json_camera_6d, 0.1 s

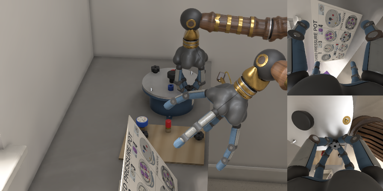R 179 -31 1862, 3 85 52, 63 39 -67, 28, tips 0 -24 179, 26 0 179, 0 23 179, -27 0 178. L 142 108 1328, -63 66 41, 45 -12 88, 195, tips 0 110 179, 110 0 179, 0 -110 179, -110 0 179. Base. Camera 1078, -2 -85 -52
{"right": {"position": [0.179, -0.031, 1.862], "rotation": [0.773, -0.347, 0.531, 0.634, 0.386, -0.670], "gripper": 0.028, "thumb": [0.000, -0.024, 0.179], "index": [0.026, 0.000, 0.179], "middle": [0.000, 0.023, 0.179], "ring": [-0.027, 0.000, 0.178]}, "left": {"position": [0.142, 0.108, 1.328], "rotation": [-0.631, -0.744, 0.220, 0.453, -0.123, 0.883], "gripper": 0.195, "thumb": [0.000, 0.110, 0.179], "index": [0.110, 0.000, 0.179], "middle": [0.000, -0.110, 0.179], "ring": [-0.110, 0.000, 0.179]}, "base": [0.000, 0.000, 0.000]}

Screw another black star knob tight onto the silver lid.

{"right": {"position": [0.179, -0.032, 1.862], "rotation": [0.962, -0.163, 0.220, 0.273, 0.491, -0.827], "gripper": 0.012, "thumb": [0.000, -0.010, 0.171], "index": [0.005, 0.001, 0.167], "middle": [-0.001, 0.004, 0.167], "ring": [-0.007, 0.000, 0.168]}, "left": {"position": [0.142, 0.108, 1.328], "rotation": [-0.631, -0.744, 0.221, 0.453, -0.122, 0.883], "gripper": 0.195, "thumb": [0.000, 0.110, 0.179], "index": [0.110, 0.000, 0.179], "middle": [0.000, -0.110, 0.179], "ring": [-0.110, 0.000, 0.179]}, "base": [0.000, 0.000, 0.000]}
